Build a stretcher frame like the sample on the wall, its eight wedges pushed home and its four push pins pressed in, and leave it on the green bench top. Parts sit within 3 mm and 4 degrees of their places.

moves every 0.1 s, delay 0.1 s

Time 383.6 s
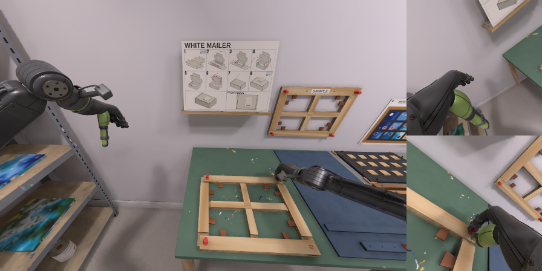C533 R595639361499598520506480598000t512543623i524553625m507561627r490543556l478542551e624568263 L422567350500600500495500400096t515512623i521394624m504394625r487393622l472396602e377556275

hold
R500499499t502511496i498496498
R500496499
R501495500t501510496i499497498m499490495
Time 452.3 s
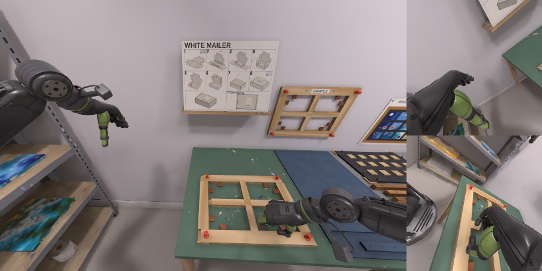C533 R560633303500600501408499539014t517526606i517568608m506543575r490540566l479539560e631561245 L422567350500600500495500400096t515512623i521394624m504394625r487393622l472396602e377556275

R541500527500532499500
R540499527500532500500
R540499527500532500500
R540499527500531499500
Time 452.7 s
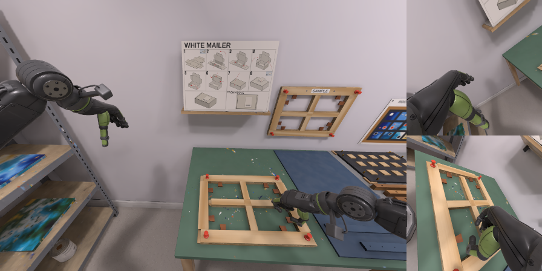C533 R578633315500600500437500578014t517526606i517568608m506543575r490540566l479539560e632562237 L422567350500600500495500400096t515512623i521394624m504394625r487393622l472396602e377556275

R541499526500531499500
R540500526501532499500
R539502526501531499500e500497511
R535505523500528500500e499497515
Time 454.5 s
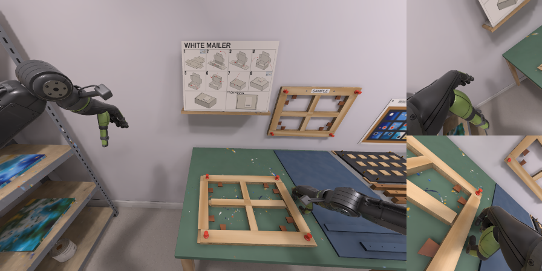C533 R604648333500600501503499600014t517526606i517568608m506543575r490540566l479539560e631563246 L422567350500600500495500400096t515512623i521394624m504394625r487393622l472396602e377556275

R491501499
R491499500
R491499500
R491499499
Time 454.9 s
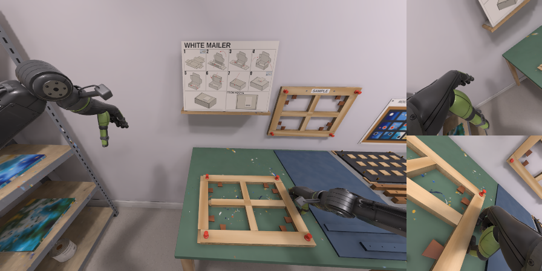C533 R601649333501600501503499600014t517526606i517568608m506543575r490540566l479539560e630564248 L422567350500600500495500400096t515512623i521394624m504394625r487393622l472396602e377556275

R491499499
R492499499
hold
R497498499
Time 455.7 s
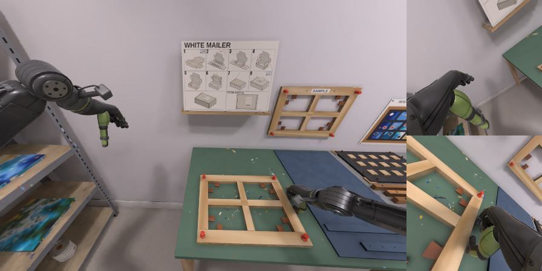C533 R598646333500600501503499600014t517526606i517568608m506543575r490540566l479539560e630564248 L422567350500600500495500400096t515512623i521394624m504394625r487393622l472396602e377556275

R500489499
R500496499t500501500
hold
hold
hold
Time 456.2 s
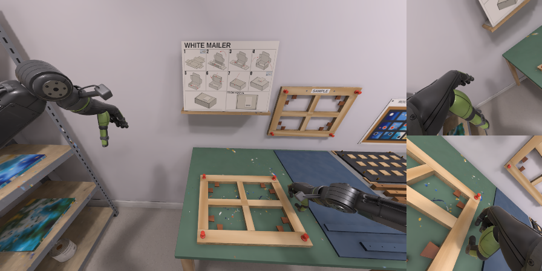C533 R598643333500600501503499600014t518526606i517568608m506543575r490540566l479539560e630563247 L422567350500600500495500400096t515512623i521394624m504394625r487393622l472396602e377556275

R500490499
R500481499
R501474499
R503472498500499500500
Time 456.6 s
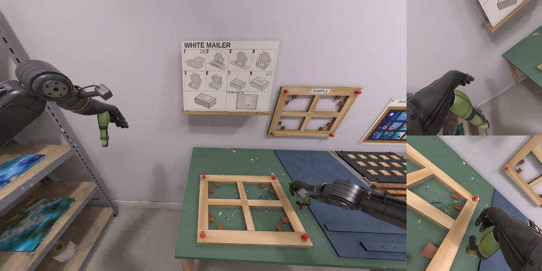C533 R598638333500600501503499600014t518526606i517568608m506543575r490540566l479539560e631562245 L422567350500600500495500400096t515512623i521394624m504394625r487393622l472396602e377556275

R509472494500498500500
R516474491500497500500
R523478488500497500500
R527482486499496500500
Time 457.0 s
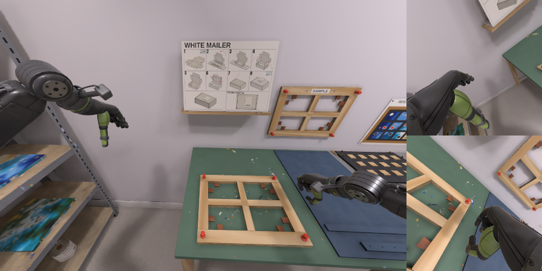C533 R603626330500600501500499600014t518526606i517568608m506543575r490540566l479539560e632561238 L422567350500600500495500400096t515512623i521394624m504394625r487393622l472396602e377556275

R530485484499495500500
R531487484500495500500
R530487484500495500500
R528488485500495500500
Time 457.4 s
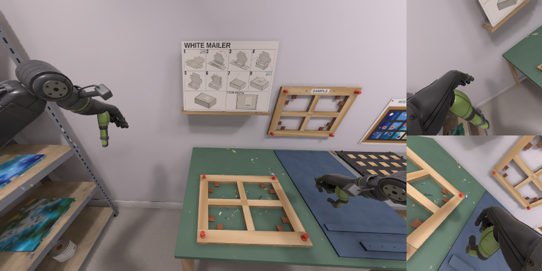C533 R616620323500600500493500600014t518526606i517568608m506543575r490540566l479539560e633562227 L422567350500600500495500400096t515512623i521394624m504394625r487393622l472396602e377556275

R522491488500496500500
R516493491500497500500
R509496495
R502498498
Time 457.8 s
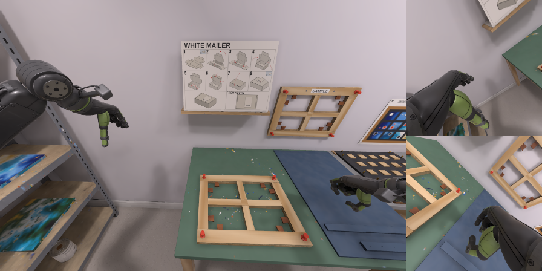C533 R625617319500600500488500599014t518526606i517568608m506543575r490540566l479539560e632563220 L422567350500600500495500400096t515512623i521394624m504394625r487393622l472396602e377556275

hold
hold
hold
hold
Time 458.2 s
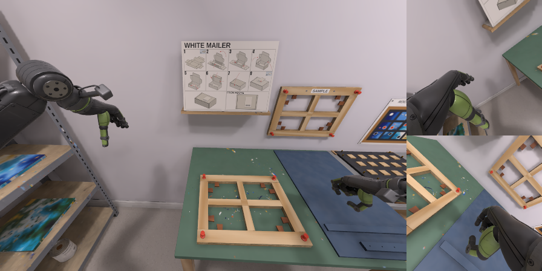C533 R625617319500600500488500599014t518526606i517568608m506543575r490540566l479539560e632563220 L422567350500600500495500400096t515512623i521394624m504394625r487393622l472396602e377556275

hold
hold
hold
hold
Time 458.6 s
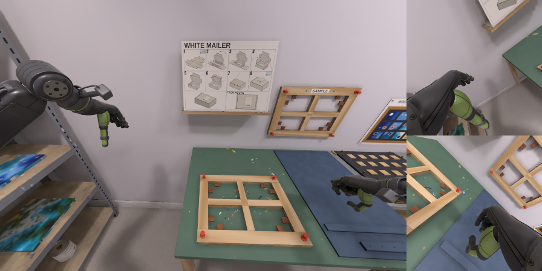C533 R625617319500600500488500599014t518526606i517568608m506543575r490540566l479539560e632563220 L422567350500600500495500400096t515512623i521394624m504394625r487393622l472396602e377556275

hold
hold
hold
hold
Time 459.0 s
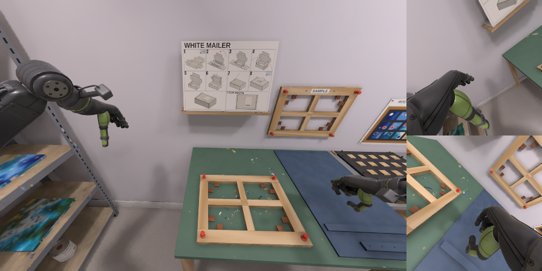C533 R625617319500600500488500599014t518526606i517568608m506543575r490540566l479539560e632563220 L422567350500600500495500400096t515512623i521394624m504394625r487393622l472396602e377556275

done
